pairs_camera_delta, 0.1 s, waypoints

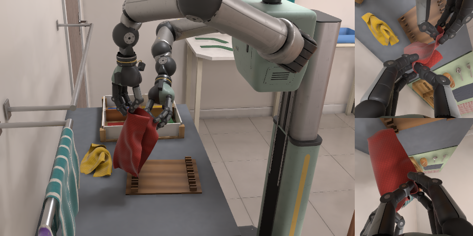R -67 14 1249, -11 86 -50, 99 8 -8, 0, tips 0 -8 146, 23 -4 145, 0 10 148, -23 -4 145. L -154 -30 1193, -2 90 44, 86 24 -45, 0, tips 0 9 144, 23 1 145, 0 -9 147, -23 2 145. Base. Camera 800, 3 -90 -44

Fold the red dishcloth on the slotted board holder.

R: position x=+0 y=+0 z=+0 rotation rx=+0.0 ry=-0.6 rz=-0.2 grip=-1 thumb thumb_x=+0 thumb_y=+11 thumb_z=-5 index index_x=+0 index_y=+0 index_z=+0 middle middle_x=+0 middle_y=-11 middle_z=-4 ring ring_x=+0 ring_y=+0 ring_z=+0 | L: position x=+0 y=+0 z=+0 rotation rx=+0.0 ry=+0.3 rz=+0.2 grip=-1 thumb thumb_x=+0 thumb_y=-5 thumb_z=-2 index index_x=+0 index_y=+1 index_z=-1 middle middle_x=+0 middle_y=+6 middle_z=-2 ring ring_x=+0 ring_y=+0 ring_z=+0 | base forward=+0 left=-1 turn_left=+0.0
